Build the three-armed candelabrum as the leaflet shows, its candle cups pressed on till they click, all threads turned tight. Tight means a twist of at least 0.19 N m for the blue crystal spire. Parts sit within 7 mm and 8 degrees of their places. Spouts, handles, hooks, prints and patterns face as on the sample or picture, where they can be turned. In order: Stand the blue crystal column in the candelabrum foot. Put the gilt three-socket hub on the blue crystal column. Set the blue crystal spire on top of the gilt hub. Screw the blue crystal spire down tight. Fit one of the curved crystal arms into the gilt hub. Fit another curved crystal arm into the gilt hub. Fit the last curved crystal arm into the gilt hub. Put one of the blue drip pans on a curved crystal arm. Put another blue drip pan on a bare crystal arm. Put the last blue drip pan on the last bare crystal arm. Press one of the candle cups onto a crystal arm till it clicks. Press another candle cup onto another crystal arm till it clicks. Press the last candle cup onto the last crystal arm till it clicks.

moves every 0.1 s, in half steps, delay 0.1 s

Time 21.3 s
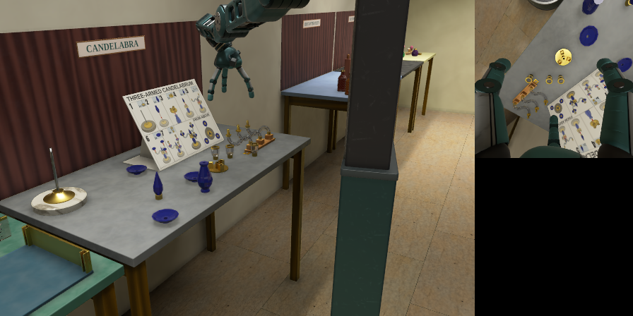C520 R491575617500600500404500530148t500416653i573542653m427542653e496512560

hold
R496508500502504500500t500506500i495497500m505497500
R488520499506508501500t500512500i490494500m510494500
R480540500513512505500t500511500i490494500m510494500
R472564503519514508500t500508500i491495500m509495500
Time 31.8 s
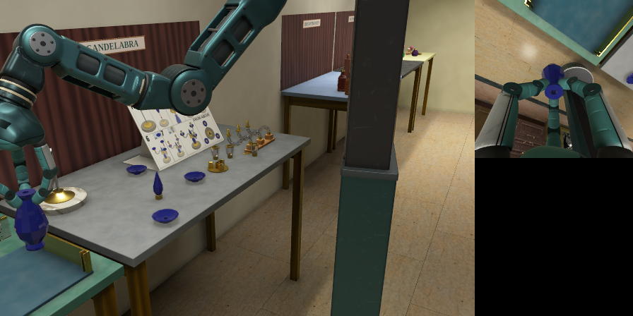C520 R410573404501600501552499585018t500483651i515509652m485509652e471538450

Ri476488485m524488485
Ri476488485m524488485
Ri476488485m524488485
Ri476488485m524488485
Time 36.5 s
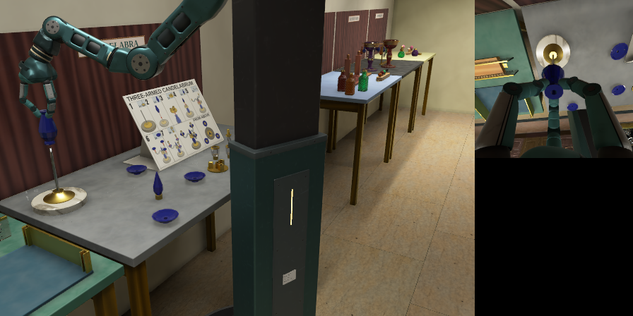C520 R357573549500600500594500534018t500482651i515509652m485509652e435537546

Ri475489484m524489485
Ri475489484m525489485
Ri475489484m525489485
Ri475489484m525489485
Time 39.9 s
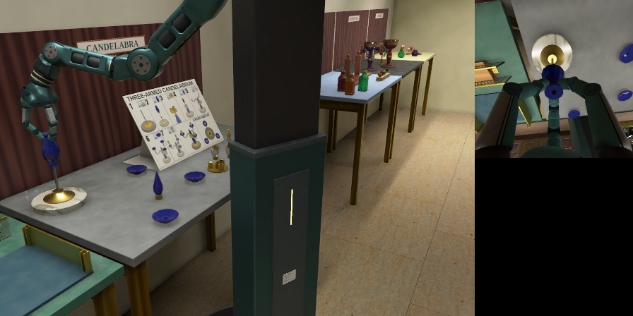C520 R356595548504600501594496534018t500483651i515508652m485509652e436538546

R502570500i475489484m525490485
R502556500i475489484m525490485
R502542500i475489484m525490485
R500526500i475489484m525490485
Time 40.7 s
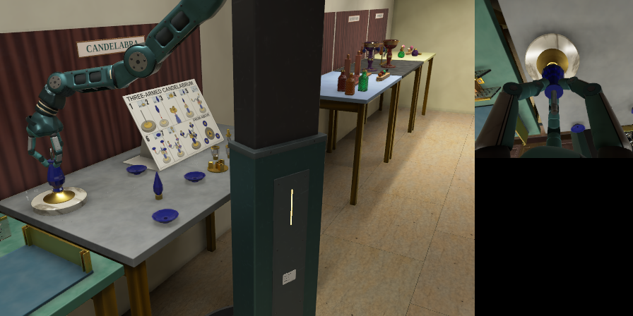C520 R356612548503600501594496534018t500482651i515508652m485509652e434536546

R502498500i475490484m525490485
Rt500515492i476490485m523490486
R502500500t500507496i488495494m512495494
Rt500499500i500500501m500500501
R500498500i501500500m499500500
R500500500500498500500t500499500i501501500m499501500
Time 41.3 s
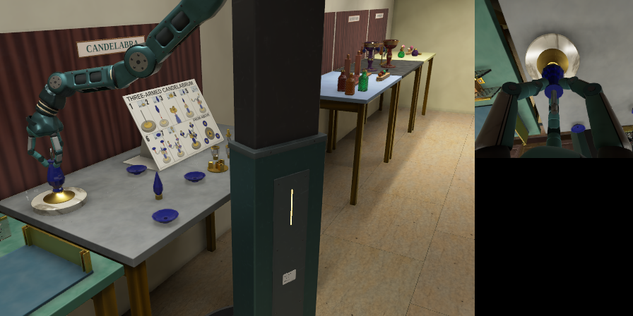C520 R356612548503600501594497534022t500480652i516509653m484509653e434536546

Rt500499500i501501499m499501499
Rt500497500i502501499m498501499
R502492502t500490500i509505499m491505499
R502480502t500488500i510505500m491505500
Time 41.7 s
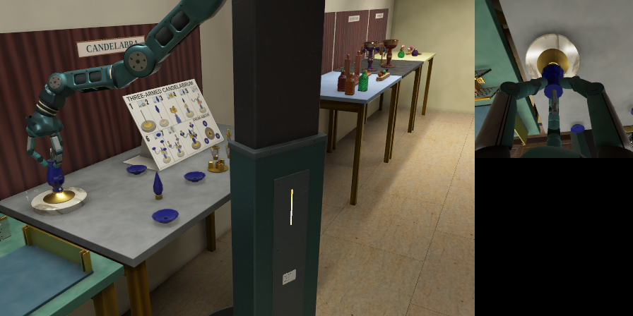C520 R356611548503600501594497535029t500476652i519511652m481511652e434536546

R502462500500502500500t500493501i507504501
R500440500t500499501
R517430510500506500500
R547430528500516500500t500501500
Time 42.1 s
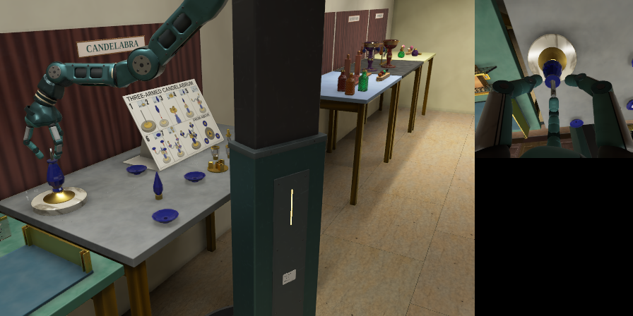C520 R357601549503600501594497533044t500470653i526515653m474515652e437540546

R581454544502526500500
R606484558502532500500
R619512567500534500500
R621522569500536500500
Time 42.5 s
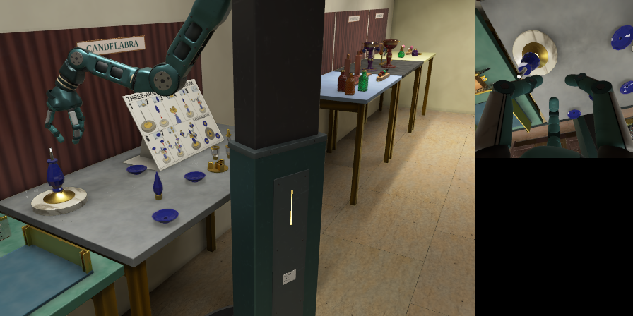C520 R376596560502600501599498513044t500470653i526515653m474515652e455552547

R619526567500536500500
R617526565500536498500
R617526565502536498500
R617524567502536500500
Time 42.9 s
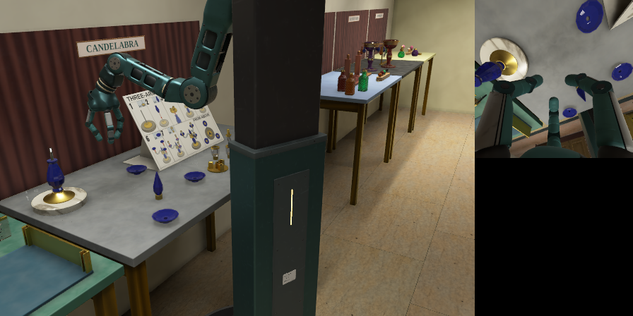C520 R400600573502600500599499488044t500470653i526515653m474515652e475561547

R619524567502536500500
R617524567500534500500
R617526565500534500500
R615526565502536500500
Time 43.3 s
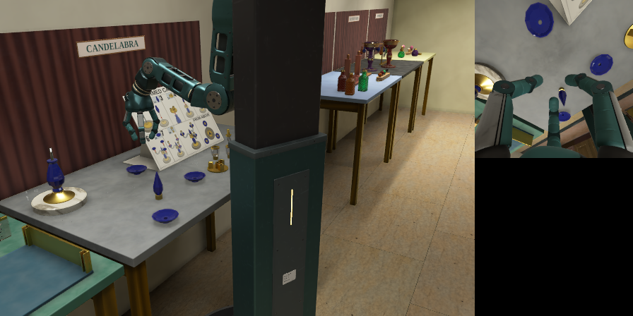C520 R424605587500600500593500463044t500470653i526515653m474515652e492563542

R615524565502536498500
R615524567502534498500
R617524567500534498500
R617526565500536500500
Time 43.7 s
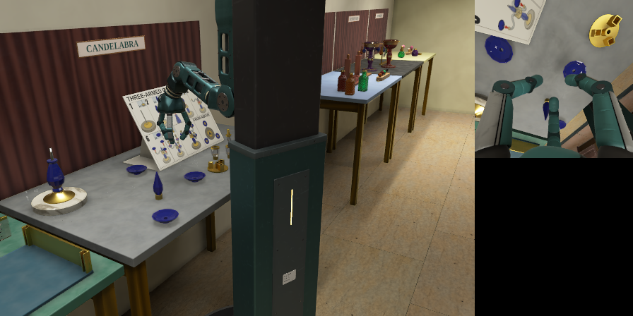C520 R448610600500600499581499441044t500470653i526515653m474515652e498563535

R615532565502536500500
R613542563502534498500
R598552557502532498500
R579564549502530500500
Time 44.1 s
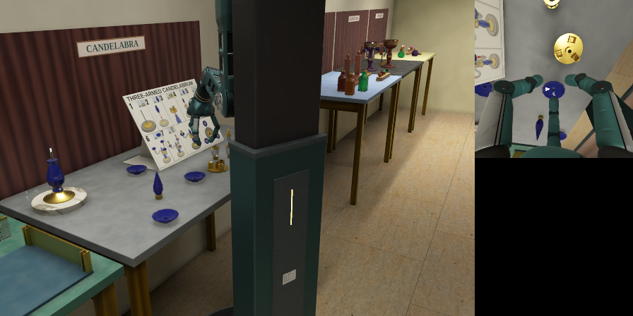C520 R471618612500600499564500423044t500470653i526515653m474515652e497563535

R553566533502524500500
R530560519500518498500
R513544509500512498500
R504526504
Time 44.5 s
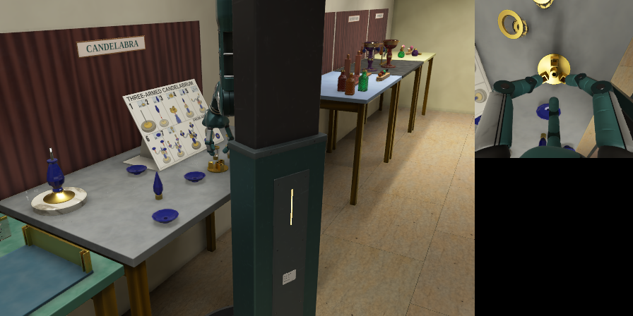C520 R479630617500600499552499415044t500470653i526515653m474515652e496563537

R500510502502502500500
hold
hold
hold
R500518500t500504500i497498500m502499501
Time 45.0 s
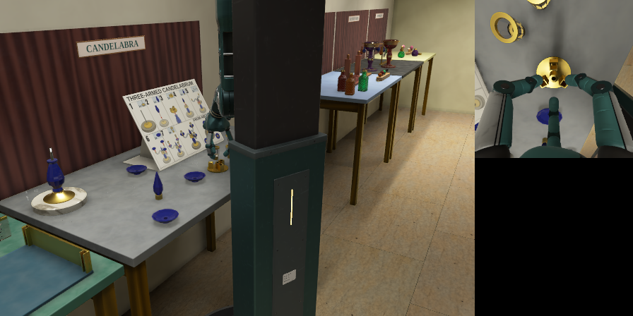C520 R479631617500600500551500414044t500470653i526515653m474515652e496563537

R500534502t500505500i495497500m504498501
R500544502t500505500m504498500
R498540502t500505500i495497500m505497500
R500532500t500505500i495497500m505497500
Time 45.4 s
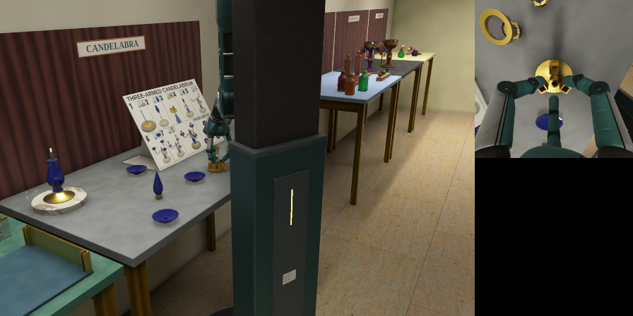C520 R479638617500600500552500414034t500475653i522513653m477513653e496563539

R500520500t500505500i495497500m505497500
Rt500505500i495497500m505497500
Rt500505500i495497500m505497500
Rt500505500i495497500m505497500
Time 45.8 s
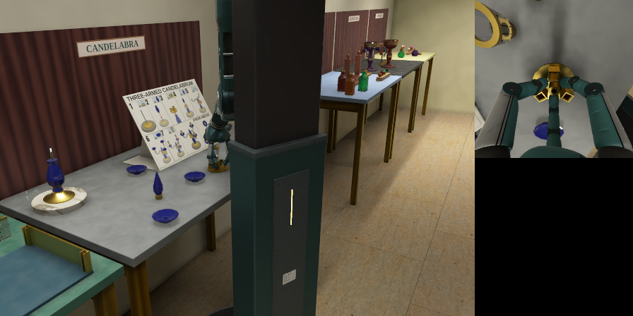C520 R479642617500600500551500414021t500482653i516509653m483510653e496563540

Rt500505500i495497500m506497500
Rt500501499i498499499m502499499
Rt500509495i488493493m512493493
Rt500516490i479488485m521488485
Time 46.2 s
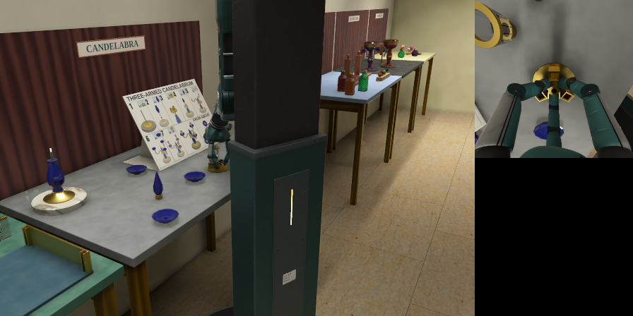C520 R479642617500600500552500414015t500485652i513508653m486508653e496563540

Rt500522487i473484480m527485480
Rt500520488i474485481m526485481
Rt500520489
hold
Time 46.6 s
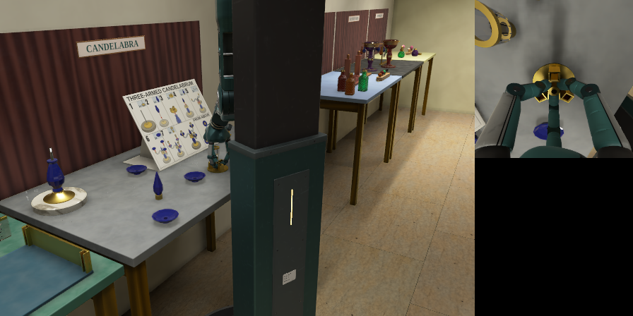C520 R479642617500600500552500414012t500486651i512507652m487508652e496563540

hold
hold
R498498500
hold
hold
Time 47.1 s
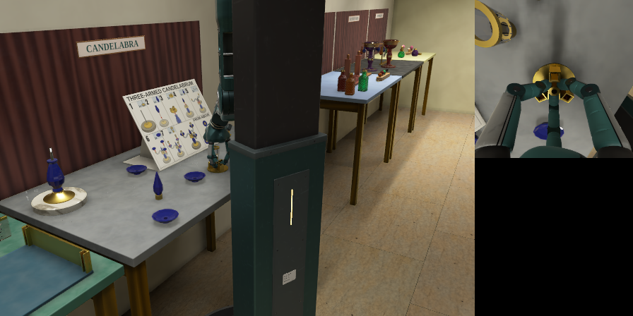C520 R479642617500600500552500414012t500486651i512507652m487508652e496563540

hold
R500486500
R496474496
R481462488500492498500
R459452476500484498500
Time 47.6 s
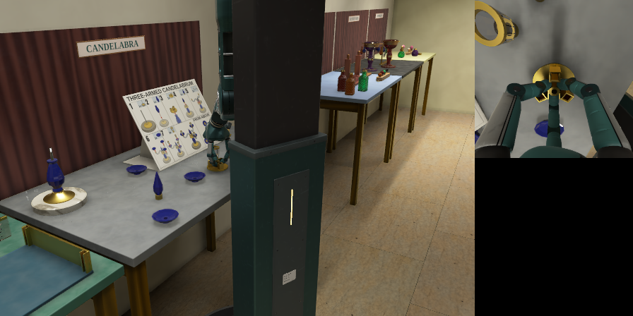C520 R478639617500600500552500414012t500487651i512507652m487508652e496563538

R430446461500474500500
R404444447500468500500
R391448436500464500500
R387450437500464502500
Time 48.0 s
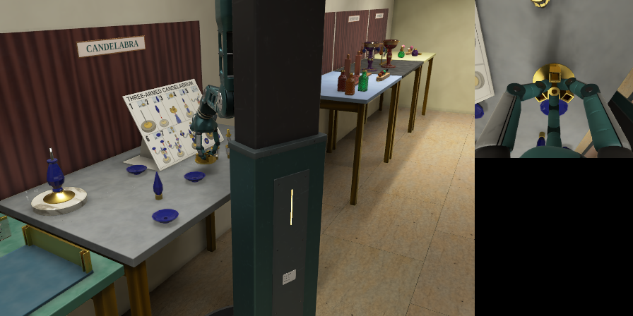C520 R462628608501600500567500426012t500487651i512507652m487508652e498563534

R387454435498462502500
R387454437498462502500
R387454437498464500500
R385454437498464500500
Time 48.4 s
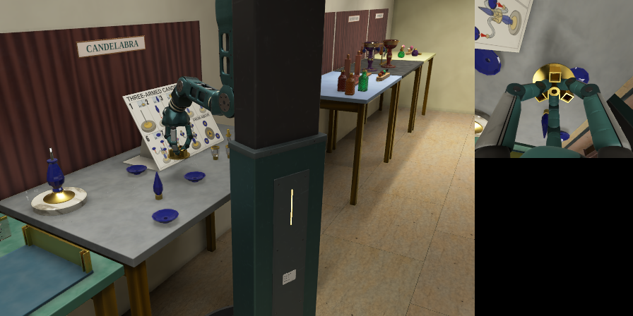C520 R440619595501600501584500446012t500487651i512507652m487508652e497563537

R383454437498464502500
R385454437498464502500
R385452437498464502500
R385452437498462500500
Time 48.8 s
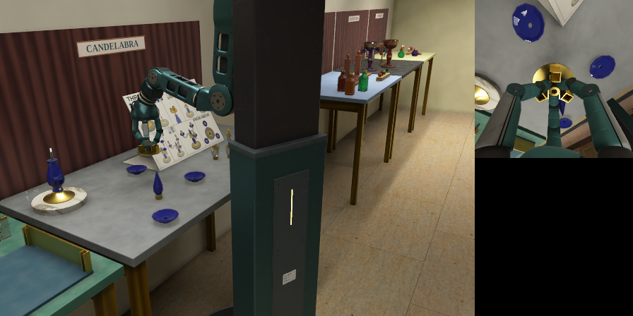C520 R416610582501600501595499469012t500487651i512507652m487508652e486563543

R385454437498462500500
R385454437498464502500
R387454437498464502500
R387452437498464502500
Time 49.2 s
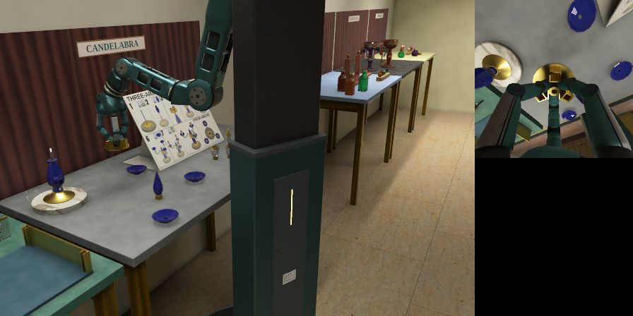C520 R393601569501600500600499495012t500487651i512507652m487508652e468558547

R387452435498464500500
R389456436500464500500
R398464442500468502500
R411474450498472502500
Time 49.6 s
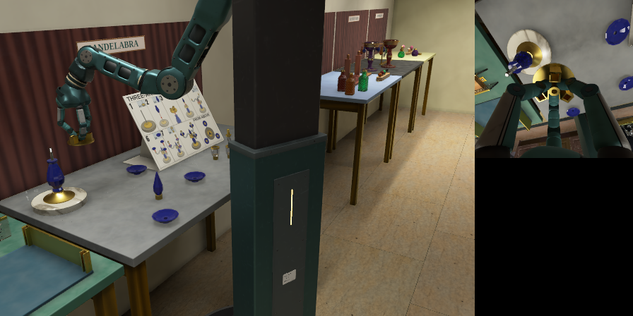C520 R370592556501600500598499521012t500487651i512507652m487508652e447548547

R432490462498478502500
R451504473498484502500
R475512486500490502500t500518490i474486481m527485481
R487508495500494502500
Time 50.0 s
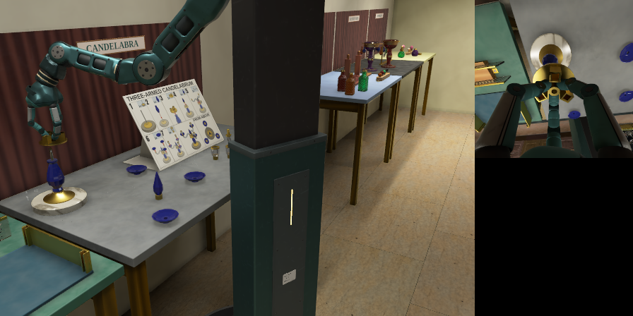C520 R356591548501600500594499535012t500487651i512507652m487508652e437539546

hold
hold
R502498500
hold
hold
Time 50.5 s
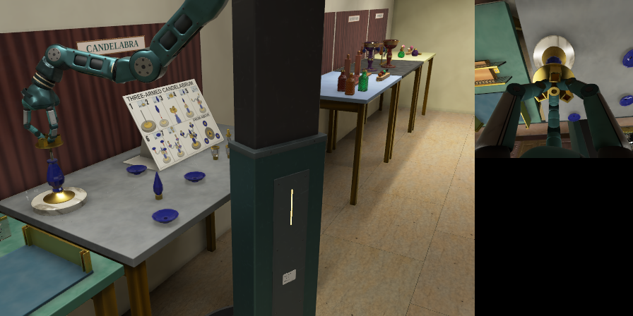C520 R355592548500600500593500536012t500486652i512507652m487507652e437539546

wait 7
R502502500500498500500
R502506500500494498500
R502508500500490498500
R500508500500490498500
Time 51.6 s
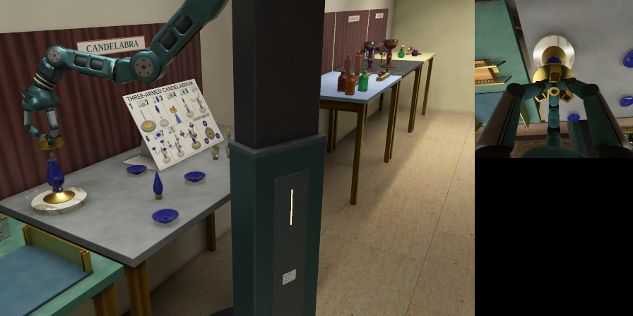C520 R356593548501600500592499539012t500486652i512507652m487507652e437539546

R500510500
R500508500
R500510500
R502510500
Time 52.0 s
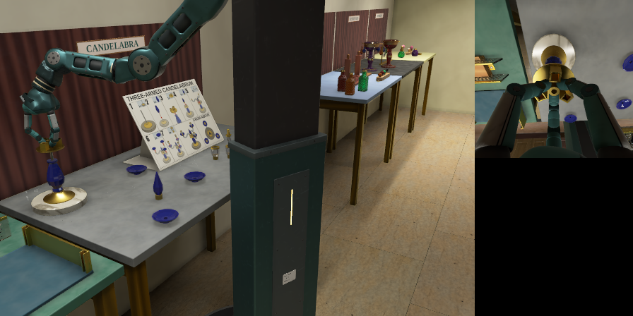C520 R355595548502600500591499542012t500486652i512507652m487507652e436538546

R502510500
R502510500
R502510500
R502510500
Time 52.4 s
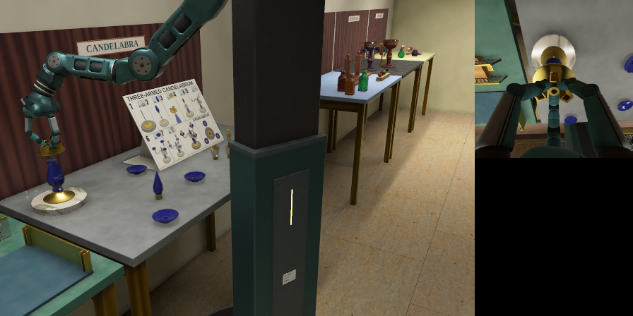C520 R356598548502600500591499542012t500486652i512507652m487507652e436538547

R502510500
R500510500
R502510500
R502510500
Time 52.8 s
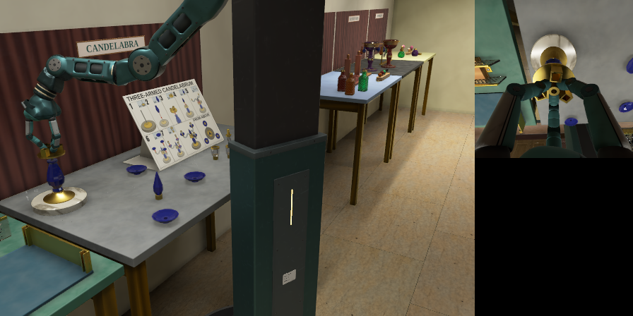C520 R356601548502600500591498542012t500486652i512507652m487507652e436538547

R502510500
R502510500
R502510500
R502510500
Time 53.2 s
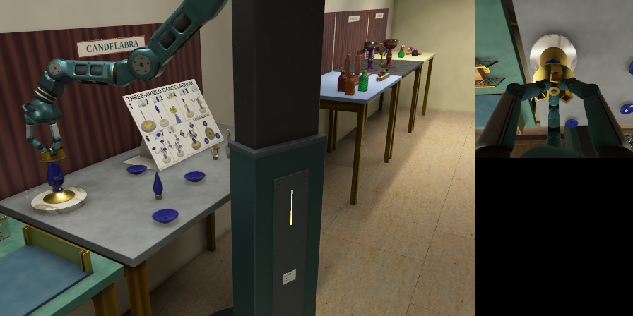C520 R356603548502600500591499542012t500486652i512507652m487507652e436538547

R500508500
R500504500
hold
R502500500
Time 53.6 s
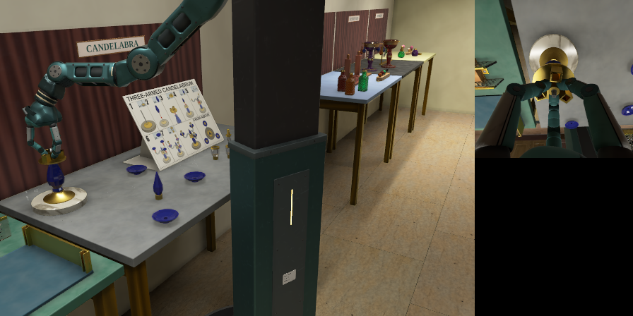C520 R355605548502600499591499542012t500486652i512507652m487507652e435538547

hold
hold
R502500500500496500500
R500500498500492500500
R500500498498492500500
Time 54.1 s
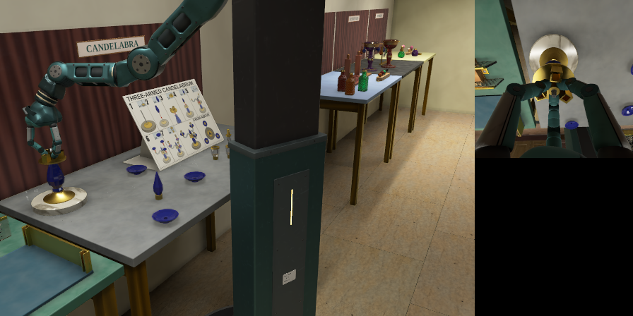C520 R356605548502600500590499544012t500486652i512507652m487507652e435537547

hold
hold
Rt500517491i476487484m524487483
Rt500508497i489494494m512494494
Rt500499500i499500500m500500501
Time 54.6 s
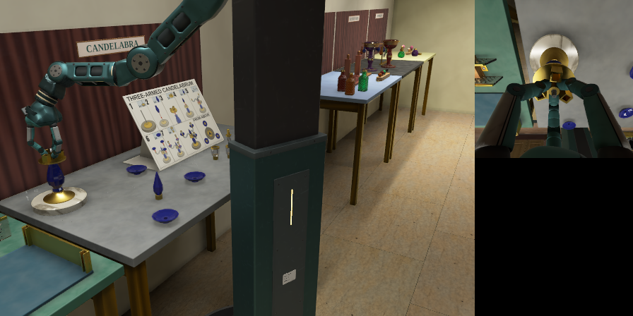C520 R355605548501600499589499546012t500486652i512507652m487507652e435537547

R502500500502498500500i501500500m499500500
R502492500t500499499i501500499m499501499
R502480500500500500500t500498499i501501499m499501499
R506460501t500497499i502501499m497502499
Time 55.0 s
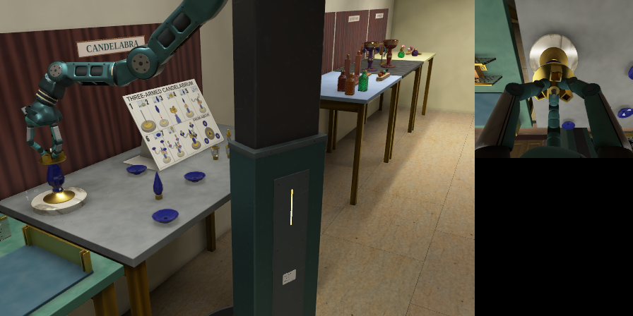C520 R356604548502600500588499547017t500483652i515509653m486508652e435538547

R520448502500496500500t500490500i508505499m492505500
R559464506500486500500t500486501i513507500m487507500
R599490509500478500500
R624516510500474500500
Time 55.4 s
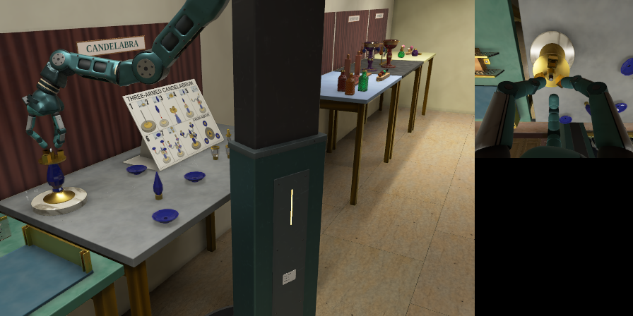C520 R363596549501600499586499552039t500471652i524514652m476514652e445546547

R628526512500472500500t500498500
R628532512500472500500
R626534510500472498500
R624536510500472498500
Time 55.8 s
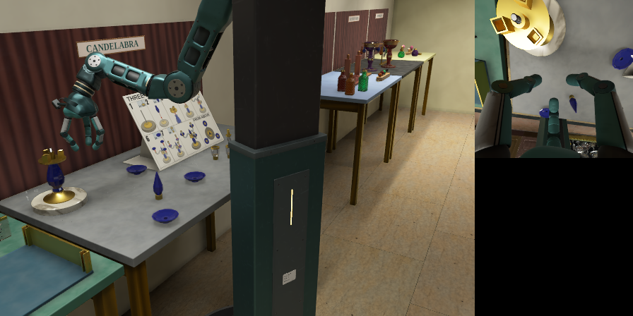C520 R389601551500600500574500567048t500468652i528516652m472516652e467558546

R624538510500472498500
R624538510500472500500
R620538511500474500500
R607540510500476498500
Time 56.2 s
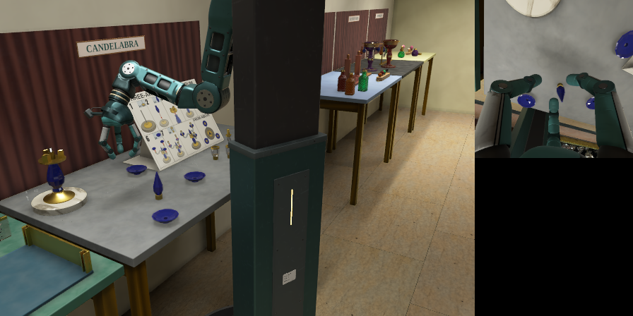C520 R415608553499600500559501580048t500468652i528516652m472516652e488563542

R589542507500478498500
R565540504500482498500
R542538502500488498500
R522528502500494500500
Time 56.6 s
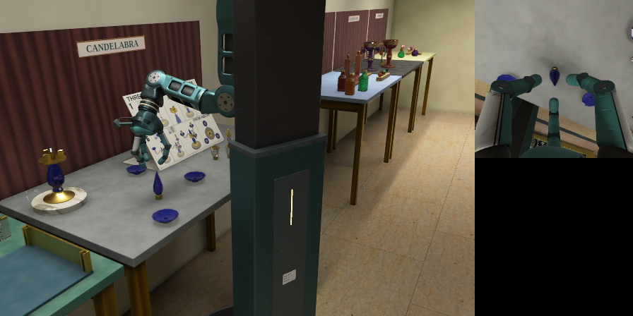C520 R431616554500600499547501588048t500468652i528516652m472516652e498563537

R508516503500496500500
R502506502
hold
hold
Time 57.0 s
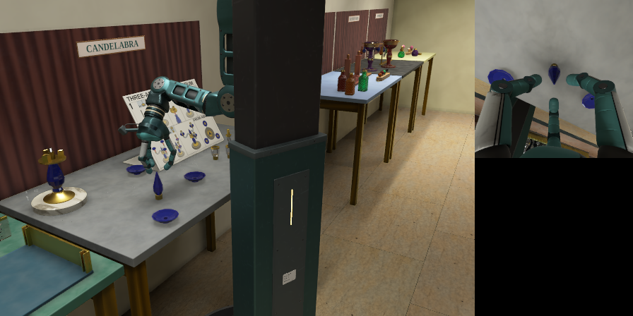C520 R433619554500600499545501589048t500468652i528516652m472516652e498563537

R500516500t500505500i496498500m504498500
R500536500502500500500
R500556502t500505500
R500566502t500505500i496498500m504498500
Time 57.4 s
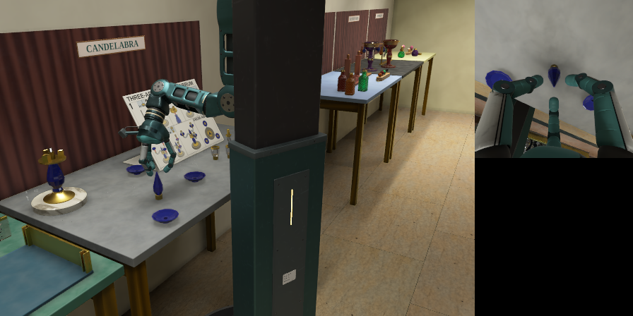C520 R433624554500600500545500589041t500472652i525515652m475514652e498563537

R500560502t500504500
R500546500t500504500i496498500m504498500
R500528500t500504500i496498500m504498500
R500514500t500499500
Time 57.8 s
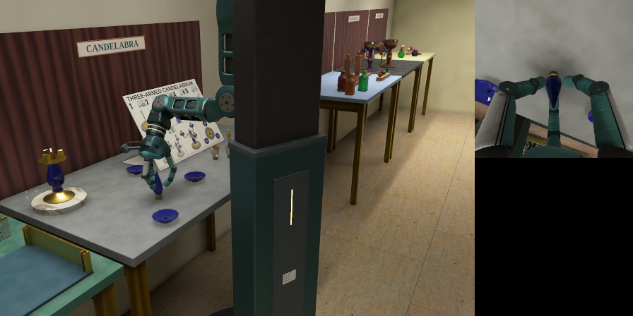C520 R433635555500600500545500589031t500477652i521512652m479512652e497563538

R500506500t500499500i496498500m504498500
Ri496498500m499500500
Rt500503499i498499499m502499499
Rt500509497i491495495m510494495
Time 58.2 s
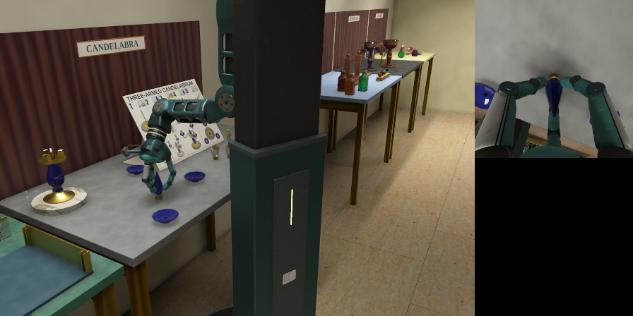C520 R433637555500600500545500589028t500477652i518511652m481511652e497563538

Rt500514494i485491491m517490491
Rt500514494i483490491m518489490
R500498500
R500488500
